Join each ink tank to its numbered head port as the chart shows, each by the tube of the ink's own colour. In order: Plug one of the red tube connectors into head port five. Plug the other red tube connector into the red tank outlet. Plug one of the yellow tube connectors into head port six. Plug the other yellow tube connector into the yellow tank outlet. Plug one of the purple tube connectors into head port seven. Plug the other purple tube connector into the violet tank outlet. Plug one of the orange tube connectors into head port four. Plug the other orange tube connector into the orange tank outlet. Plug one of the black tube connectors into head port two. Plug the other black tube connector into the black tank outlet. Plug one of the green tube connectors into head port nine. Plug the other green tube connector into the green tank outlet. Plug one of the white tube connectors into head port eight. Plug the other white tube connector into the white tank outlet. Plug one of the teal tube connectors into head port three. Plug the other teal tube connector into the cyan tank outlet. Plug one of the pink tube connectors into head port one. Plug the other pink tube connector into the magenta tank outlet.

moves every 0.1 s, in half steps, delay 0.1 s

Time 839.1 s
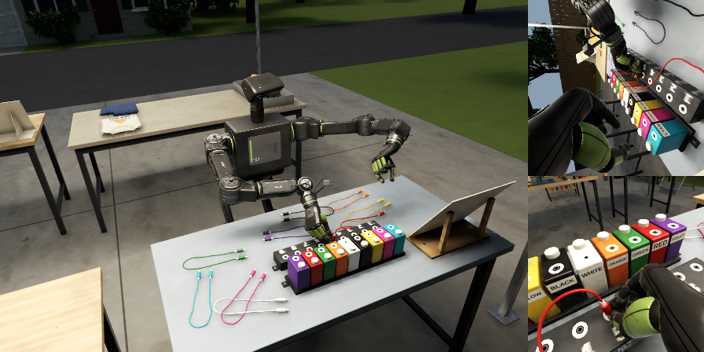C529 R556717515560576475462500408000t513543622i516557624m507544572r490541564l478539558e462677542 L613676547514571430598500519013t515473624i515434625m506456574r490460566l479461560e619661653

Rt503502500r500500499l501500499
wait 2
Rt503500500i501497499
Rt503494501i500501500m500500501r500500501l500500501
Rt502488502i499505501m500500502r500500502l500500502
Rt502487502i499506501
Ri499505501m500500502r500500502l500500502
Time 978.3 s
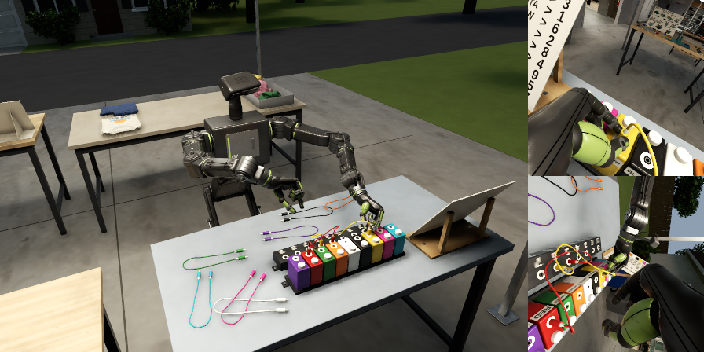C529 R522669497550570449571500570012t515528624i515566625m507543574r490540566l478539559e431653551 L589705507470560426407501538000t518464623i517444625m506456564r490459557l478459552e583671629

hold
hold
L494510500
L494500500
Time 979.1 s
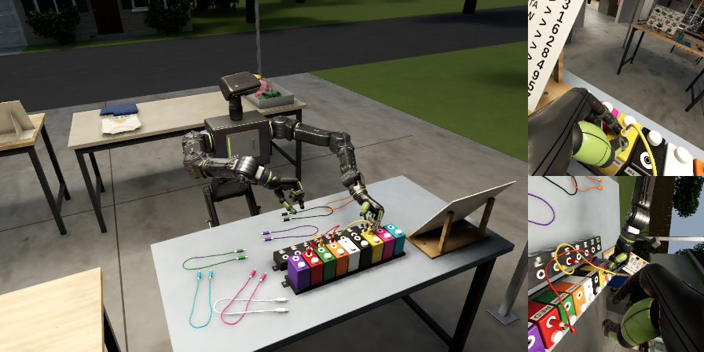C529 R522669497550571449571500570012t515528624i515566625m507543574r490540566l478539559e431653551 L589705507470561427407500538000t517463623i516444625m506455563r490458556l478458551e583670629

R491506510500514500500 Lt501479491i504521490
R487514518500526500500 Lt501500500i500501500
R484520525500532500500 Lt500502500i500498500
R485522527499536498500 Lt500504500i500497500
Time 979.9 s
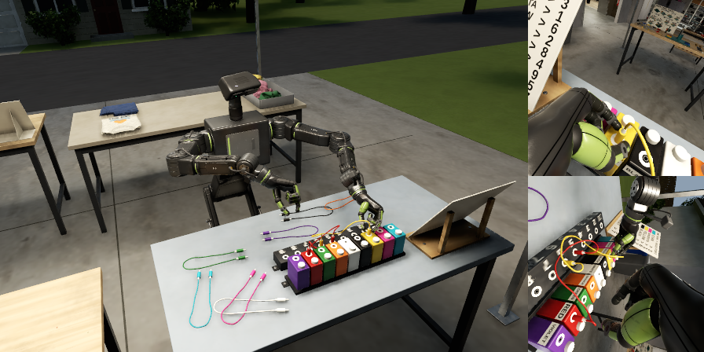C529 R518676503528570435592501540012t515528624i515566625m507543574r490540566l478539559e414648550 L588704507470561427408500538011t516471624i516436625m506456565r490459558l478459553e583670629

R486522526502538499500 L508462538506508498500m500500507r500500503l500501504
R486522525502538499500 L500458545511510494500r500500502e518462530
R486522525500538500500 L492456548520514490500i500501500m500499504r500500502l500501502
R487520522500538500500 L483458547527516488500r500500502
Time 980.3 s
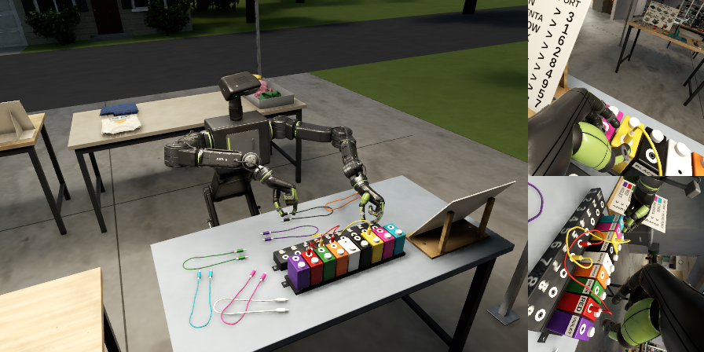C529 R514681508509571430599500513012t515528624i515566625m507543574r490540566l478539559e413642552 L590698515468565431410500543013t516473624i515433625m506457572r490460563l478461558e587665636

R487520522499536498500 L481464541527520486500r500500502l501500501
R486522520500536500500 L485470534524524484500m500500501
R487524522500538500500 L490478523520526486500r500500501
R487522522500538500500 L493484515517530487500
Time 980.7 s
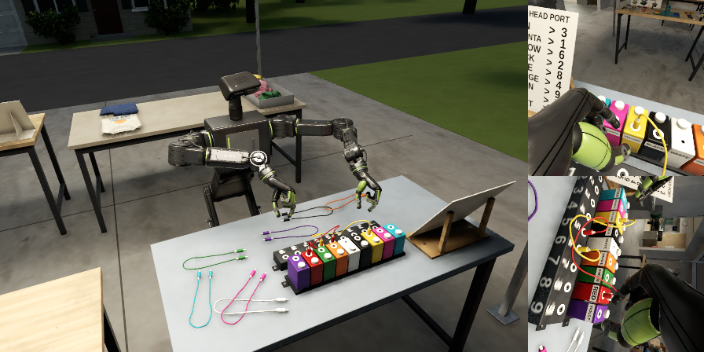C529 R511687513489571430599500485012t515528624i515566625m507543574r490540566l478539559e418641552 L587691524467579449417500555013t516473624i515433625m506457574r490460565l479461559e588657640

R487522522500536500500 L493488511515532488500
R487522522500536500500 L493488511514532486500
R486522520498538501500e548502508 L493488511513532484500
R486520520498538501500e548500509 L493488511511530485500
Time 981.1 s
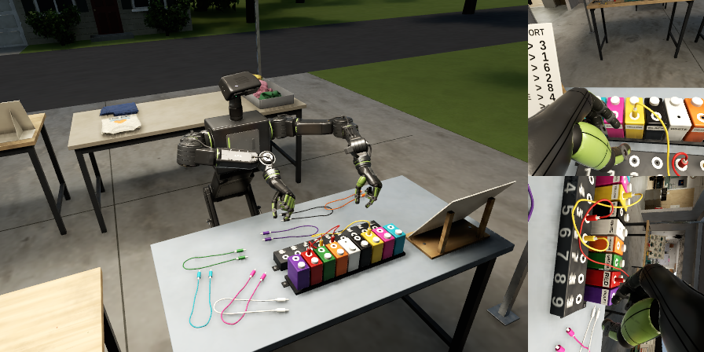C529 R508692517471571436591500458012t515528624i515566625m507543574r490540566l478539559e426642552 L586689528465588467432500573013t516473624i515433625m506457574r490460566l479461559e587655639

R486520520500536500500 L493490511509530484500
R484522521500536500500 L493490511509532484500
R484522521500538500500 L493490511511532483500
R486522520500538500500 L492490512508530482500
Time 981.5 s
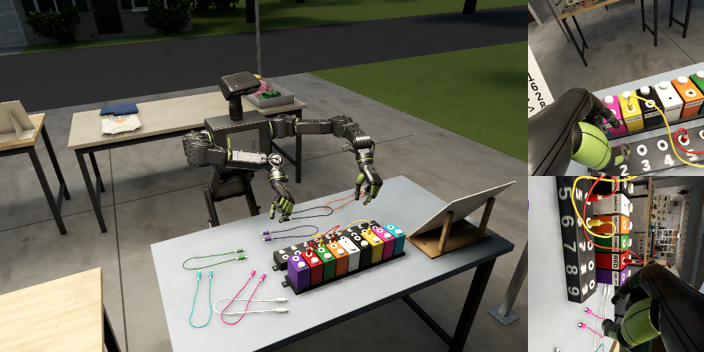C529 R505697522454571446576500435012t515528624i515566625m507543574r490540566l478539559e435644554 L586688531469594482451500587013t516473624i515433625m506457574r490460566l479461559e586654637

R486522518500536500500 L492490512506530483500e494490489
R486522518500536500500 L492490512506530483500e493490494
R484522519501536502500 L492490514506530481500e495492491
R484522519499536503500 L492490514503532480500
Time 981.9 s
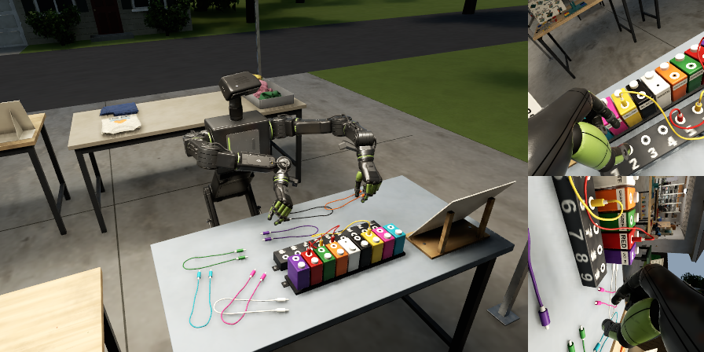C529 R502703526441571462554500416012t515528624i515566625m507543574r490540566l478539559e443648556 L585686533479598494472500596013t516473624i515433625m506457574r490460566l479461559e585652635

R486522518498536501500 L492492514504532481500
R486524518500536500500 L492490514504530481500
R487538516500530500500e519554504 L490490514501530480500
R490550512500520500500e515574501 L490490514499530481500
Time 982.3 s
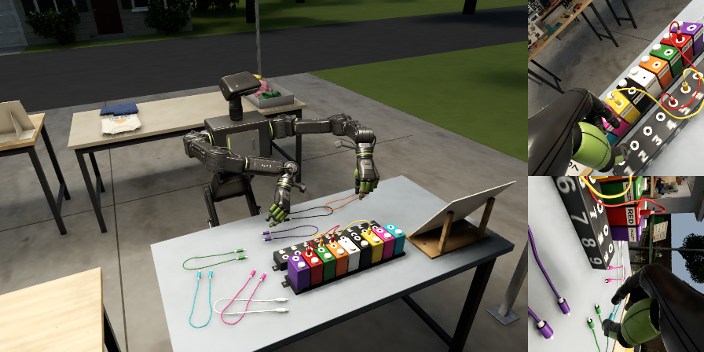C529 R499708531432571479529500404012t515528624i515566625m507543574r490540566l478539559e450654558 L585685536493600500496500600013t516473624i515433625m506457574r490460566l479461559e585651635

R492556507500510500500e507572502 L492492514497530482500e502502499
R495550504e503558503 L490492514497532482500e504500509
R496528501 L491490516497530482500
L491488516495530481500
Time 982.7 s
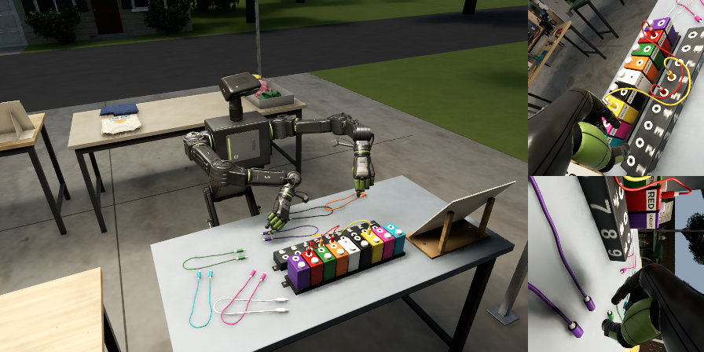C529 R497720533430571486520500402012t515528624i515566625m507543574r490540566l478539559e452668558 L584683539507600499519500598013t516473624i515433625m506457574r490460566l479461559e586651637

L492494518493530481500
L494492517494530483500
L494492517494532483500
L493492515492532484500
